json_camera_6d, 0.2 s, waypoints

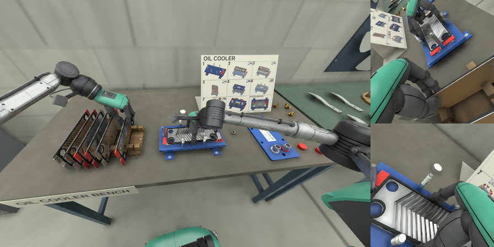R 26 39 525, -11 70 71, -12 -72 69, 82, tips 14 -1 125, 24 96 127, 7 95 125, -10 43 56, -22 42 51. L -243 -8 502, 2 70 71, -99 10 -7, 0, tips 15 -39 124, 24 -54 125, 6 -54 125, -10 -40 63, -21 -39 57. Base. Head -14 37. Camera 1296, 3 -72 -70
{"right": {"position": [0.026, 0.039, 0.525], "rotation": [-0.987, 0.008, -0.158, -0.116, -0.717, 0.687], "gripper": 0.082, "thumb": [0.014, -0.001, 0.125], "index": [0.024, 0.096, 0.127], "middle": [0.007, 0.095, 0.125], "ring": [-0.010, 0.043, 0.056], "little": [-0.022, 0.042, 0.051]}, "left": {"position": [-0.243, -0.008, 0.502], "rotation": [0.124, 0.706, -0.697, -0.992, 0.101, -0.074], "gripper": 0.000, "thumb": [0.015, -0.039, 0.124], "index": [0.024, -0.054, 0.125], "middle": [0.006, -0.054, 0.125], "ring": [-0.010, -0.040, 0.063], "little": [-0.021, -0.039, 0.057]}, "base": [0.000, 0.000, 0.000], "head": [-0.245, 0.647]}

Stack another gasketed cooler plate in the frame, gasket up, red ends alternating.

{"right": {"position": [0.026, 0.040, 0.526], "rotation": [-0.987, 0.009, -0.158, -0.116, -0.719, 0.685], "gripper": 0.082, "thumb": [0.014, -0.002, 0.125], "index": [0.024, 0.097, 0.127], "middle": [0.007, 0.096, 0.125], "ring": [-0.011, 0.043, 0.056], "little": [-0.021, 0.041, 0.052]}, "left": {"position": [-0.241, -0.019, 0.484], "rotation": [0.118, 0.798, -0.591, -0.993, 0.096, -0.069], "gripper": 0.000, "thumb": [0.017, -0.056, 0.118], "index": [0.022, -0.047, 0.122], "middle": [0.006, -0.046, 0.121], "ring": [-0.010, -0.040, 0.060], "little": [-0.020, -0.039, 0.056]}, "base": [0.000, 0.000, 0.000], "head": [-0.245, 0.647]}
